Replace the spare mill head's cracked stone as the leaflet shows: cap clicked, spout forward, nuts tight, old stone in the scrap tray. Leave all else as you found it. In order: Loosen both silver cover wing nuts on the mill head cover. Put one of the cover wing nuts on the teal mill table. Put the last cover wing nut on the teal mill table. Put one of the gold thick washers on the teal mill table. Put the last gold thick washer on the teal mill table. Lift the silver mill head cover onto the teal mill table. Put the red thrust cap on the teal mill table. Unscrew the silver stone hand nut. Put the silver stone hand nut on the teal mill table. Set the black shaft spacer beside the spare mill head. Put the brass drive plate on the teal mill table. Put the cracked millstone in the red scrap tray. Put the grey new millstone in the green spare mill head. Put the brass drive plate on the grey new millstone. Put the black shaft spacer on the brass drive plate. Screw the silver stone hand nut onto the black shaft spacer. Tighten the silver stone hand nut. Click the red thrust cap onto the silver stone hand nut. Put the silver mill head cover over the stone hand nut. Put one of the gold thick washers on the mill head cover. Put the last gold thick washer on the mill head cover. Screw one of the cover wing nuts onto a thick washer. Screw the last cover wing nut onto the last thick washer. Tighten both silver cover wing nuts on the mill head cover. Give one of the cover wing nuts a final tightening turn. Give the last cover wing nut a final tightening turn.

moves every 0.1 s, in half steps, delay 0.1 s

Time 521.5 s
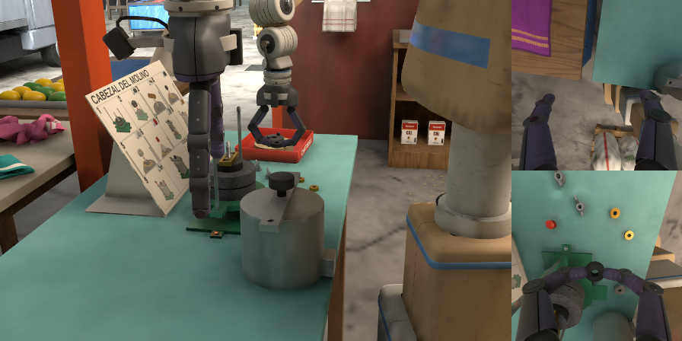C521 R507600546499600500597501478020t500479630i500516630e534502582 L485551375500600500503500600127t500575646i500426647e526473343

R456430415
R429446429e436462426
R413464444e441458419
R412480463
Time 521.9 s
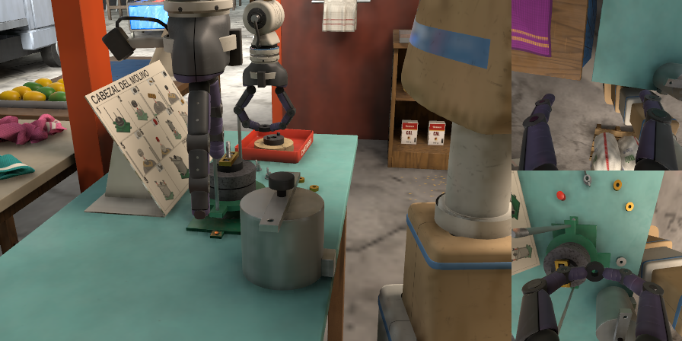C521 R496588530500600500597500477020t500479630i500516630e522494568 L485551375500600500503500600127t500575646i500426647e526473343

R424494478
R453512492
R479524499
R494520502
